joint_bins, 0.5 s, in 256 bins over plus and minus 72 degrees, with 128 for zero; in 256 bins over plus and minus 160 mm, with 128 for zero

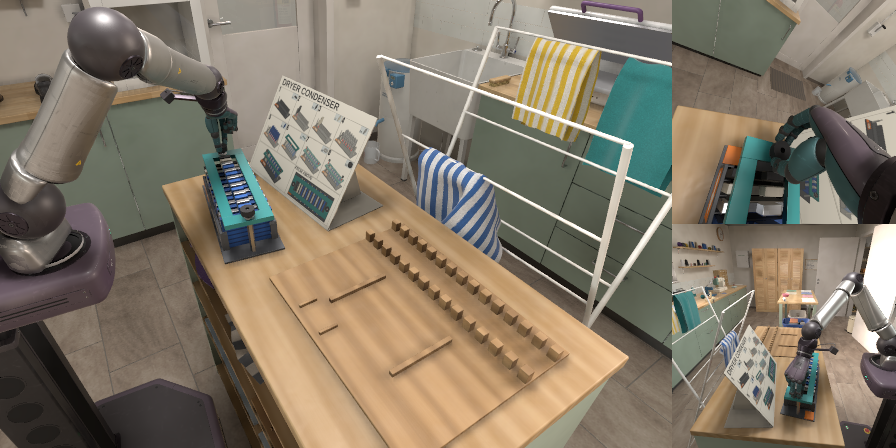R joints 21 40 64 102 -25 30 -23, 465 295 131, -1 -1 -100, 36 93 -2, 23, tips 16 26 124, 24 63 125, 6 65 125, -10 43 56, -22 42 51. Torso joints 727. Base. Camera 285 -803 639, 36 72 -59, 90 -44 0

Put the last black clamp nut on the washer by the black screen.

67 105 64 134 105 121 217 23 128 128 128 128 128 128 128 128 128 128 128 128 128 128 128 128 128 128 128
